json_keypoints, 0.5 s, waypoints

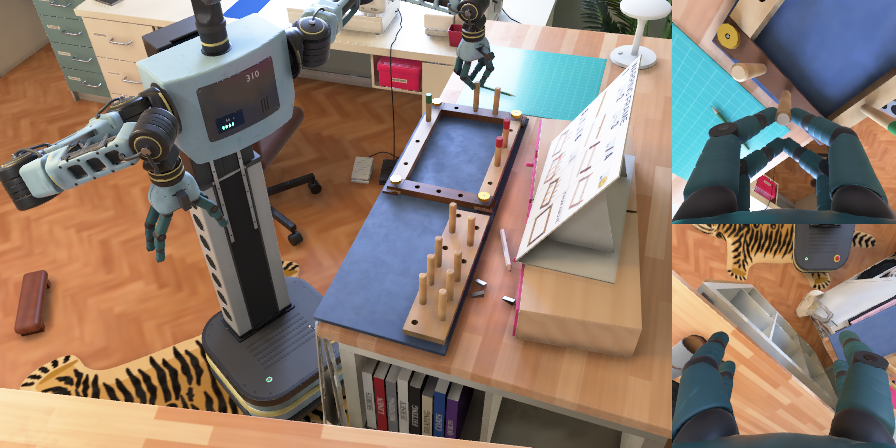R 401 -300 1218, 0 0 -100, 0 100 0, 112, tips 19 -66 131, 19 66 131, -19 66 131, -19 -66 131. L 227 648 1040, 2 5 -100, -27 -96 -5, 8, tips 18 12 130, 19 -13 131, -19 -5 127, -19 4 127. Base. Camera 1310 -572 2049, -61 40 -69, 62 78 -9
{"right": {"points": [400.9, -300.1, 1338.1, 400.5, -366.1, 1218.2, 400.6, -234.4, 1218.0], "thumb": [18.6, -65.9, 131.1], "index": [18.6, 65.8, 131.2], "middle": [-18.6, 65.7, 131.2], "ring": [-18.6, -65.7, 131.2]}, "left": {"points": [224.5, 642.4, 1160.1, 223.2, 634.7, 1039.6, 231.0, 661.8, 1041.1], "thumb": [18.5, 11.9, 129.6], "index": [18.6, -12.5, 130.5], "middle": [-18.6, -5.2, 127.2], "ring": [-18.6, 4.1, 127.3]}, "base": [0.0, 0.0, 0.000]}

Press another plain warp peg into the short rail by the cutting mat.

{"right": {"points": [401.0, -300.3, 1337.9, 400.7, -366.3, 1218.1, 400.7, -234.6, 1217.8], "thumb": [18.6, -65.8, 131.2], "index": [18.6, 65.7, 131.2]}, "left": {"points": [226.5, 642.7, 1144.4, 225.3, 638.7, 1024.0, 230.8, 657.9, 1025.0], "thumb": [18.5, -15.2, 113.6], "index": [18.6, 30.5, 95.5], "middle": [-18.6, 26.8, 101.2], "ring": [-18.6, -27.9, 101.3]}, "base": [0.0, -0.1, 0.000]}
